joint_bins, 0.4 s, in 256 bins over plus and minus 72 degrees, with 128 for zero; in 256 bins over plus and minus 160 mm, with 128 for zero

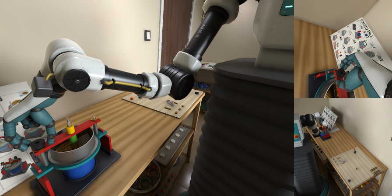R joints 25 9 85 -7 -77 24, 564 -338 179, -1 -1 -100, 90 -43 -1, 38, tips 15 20 124, 24 73 126, 7 72 125, -10 40 65, -21 39 59. Torso joints 455. Base. Camera 535 42 425, -59 -69 -41, -76 65 2

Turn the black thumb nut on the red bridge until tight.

133 148 122 196 125 48 101 128 128 128 128 128 128 128 128 128 128 129 129 128 128 128 128 128 128 128
